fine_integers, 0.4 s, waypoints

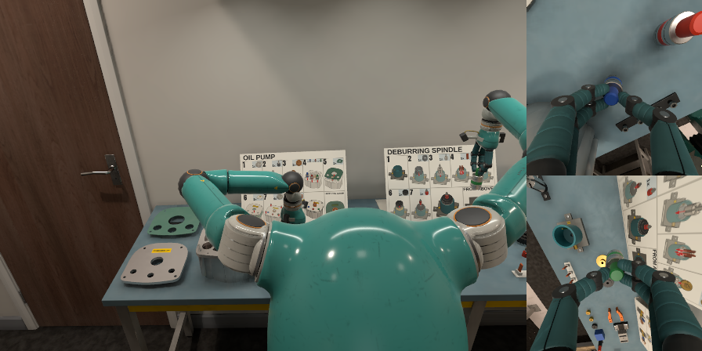R 533 -509 260, 0 0 -100, 99 -14 0, 9, tips 0 -13 144, 12 13 146, -12 14 146. L 403 127 69, 0 -1 -100, -62 -79 0, 10, tips 0 12 144, 12 -15 146, -12 -14 145. Base. Camera -548 144 828, 88 7 -46, 4 -100 -6
53343,-50897,25954,23694,20628,12,910,0,-1300,14428,1151,1260,14559,-1151,1379,14609,40348,12690,6949,29617,-10275,86,964,0,1228,14363,1152,-1474,14564,-1151,-1419,14527,0,0,0

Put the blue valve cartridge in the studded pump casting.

52292,-47889,26073,23689,20623,20,0,0,102,13826,1151,171,14072,-1151,78,14085,40357,12687,7938,29613,-10277,94,0,0,-996,13158,1151,545,13651,-1151,507,13707,0,-3,0
